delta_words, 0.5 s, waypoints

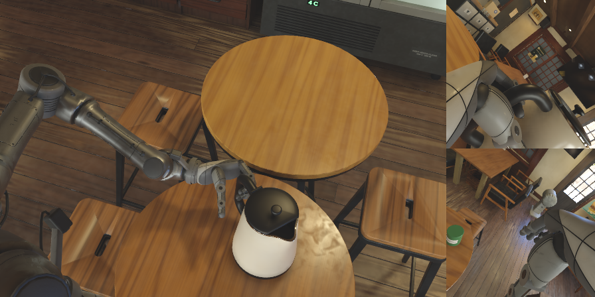R -92 657 166, 0 100 0, 95 0 -30, 104, tips 9 -10 133, 25 112 135, 7 113 135, -11 113 131. L 94 1008 607, 60 0 -80, -80 0 -60, 51, tips 6 32 122, 20 -36 108, 1 -34 106, -11 -35 102. Camera 2179, 2 80 59, 100 -3 0

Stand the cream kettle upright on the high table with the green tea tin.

R near 1 tipaway 0 L left 15 up 1 away 22 tipaway 0 open 1t500499501i500498501m500499500r500499501
